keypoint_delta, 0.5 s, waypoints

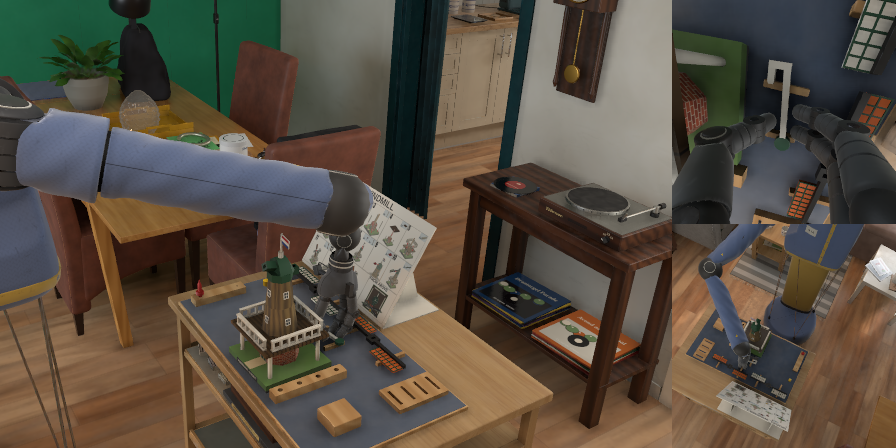R 28 1086 1594, -9 99 -8, 75 12 65, 19, tips 0 -22 176, 15 20 178, -15 20 178. Base. Camera 1126, 2 44 90, 100 -4 0

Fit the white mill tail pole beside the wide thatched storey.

R500504500506501506495499496t500504500i500495500m500496500
